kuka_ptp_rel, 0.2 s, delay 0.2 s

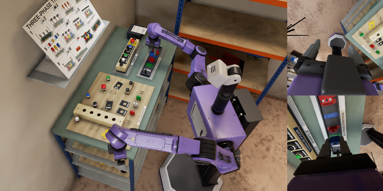R joints 114 119 89 96 -43 -144 -29, 238 -671 117, 0 1 -100, -87 49 0, 31. L joints 148 5 24 61 20 -111 55, 564 160 320, 0 0 -100, 0 -100 0, 94. Torso joints 725. Base. Camera 568 611 1397, -13 -58 -81, -98 18 3

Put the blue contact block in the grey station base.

R: PTP_REL {A1 3.16, A2 0.93, A3 -3.56, A4 -1.61, A5 -4.47, A6 3.10, A7 -4.28}
R: GRIP(19.8)
L: PTP_REL {A1 0.07, A2 0.08, A3 -0.03, A4 0.24, A5 -0.14, A6 0.24, A7 -0.12}
